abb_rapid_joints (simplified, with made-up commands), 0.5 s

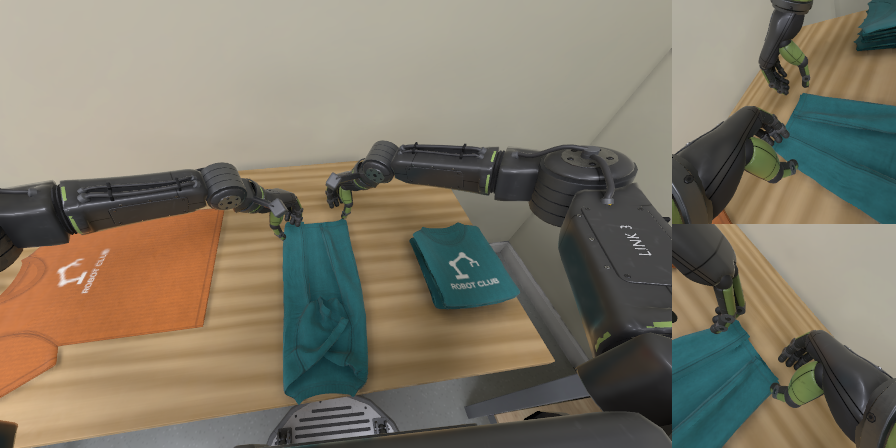R joints 85 27 -104 79 75 -40 35, 585 -57 74, -10 8 -99, 89 46 -5, 35, tips 15 22 124, 21 72 125, 4 73 126, -12 73 121, -28 75 109. L joints 87 37 -104 98 69 -41 37, 518 72 88, -9 -6 -99, -82 58 4, 36, tips 15 -21 125, 21 -73 125, 4 -72 125, -12 -73 121, -28 -75 109. Torso joints 428. Base. Head -5 50. Camera 101 -6 593, 64 -6 -77, -9 -100 0
T_ROB_R: MoveAbsJ [85.2,27.0,-104.1,79.0,75.2,-40.3,35.5], v10, fine, tool0;
T_ROB_R: g_MoveTo 35.5;
T_ROB_R: Set_thumb [15.2,21.8,124.1];
T_ROB_R: Set_index [21.3,72.1,125.5];
T_ROB_R: Set_middle [3.8,72.6,125.6];
T_ROB_R: Set_ring [-12.2,73.0,121.4];
T_ROB_R: Set_little [-27.9,75.0,109.2];
T_ROB_L: MoveAbsJ [86.8,37.1,-104.5,97.7,69.1,-41.2,37.4], v10, fine, tool0;
T_ROB_L: g_MoveTo 36.4;
T_ROB_L: Set_thumb [15.0,-21.1,124.6];
T_ROB_L: Set_index [21.0,-72.6,125.5];
T_ROB_L: Set_middle [4.4,-72.4,124.9];
T_ROB_L: Set_ring [-12.1,-72.9,121.3];
T_ROB_L: Set_little [-27.8,-74.8,108.9];
Set_torso [428.5];
Set_base [0.0,0.0,0.0];
Set_head [-5.0,50.0];

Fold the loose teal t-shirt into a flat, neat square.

T_ROB_R: MoveAbsJ [84.3,26.1,-104.2,78.4,73.2,-40.8,40.6], v20, fine, tool0;
T_ROB_R: Set_thumb [15.3,22.1,124.1];
T_ROB_R: Set_index [21.2,71.6,125.5];
T_ROB_R: Set_middle [3.8,72.1,125.6];
T_ROB_R: Set_ring [-12.1,72.6,121.3];
T_ROB_R: Set_little [-27.9,74.7,109.2];
T_ROB_L: MoveAbsJ [83.2,31.5,-102.2,82.3,73.9,-40.8,37.5], v150, fine, tool0;
T_ROB_L: Set_thumb [15.1,-20.9,124.5];
T_ROB_L: Set_index [20.7,-73.2,125.3];
T_ROB_L: Set_middle [4.5,-72.5,124.9];
T_ROB_L: Set_little [-27.7,-74.2,108.9];
Set_base [-0.2,0.0,0.0];
Set_head [-5.1,49.9];
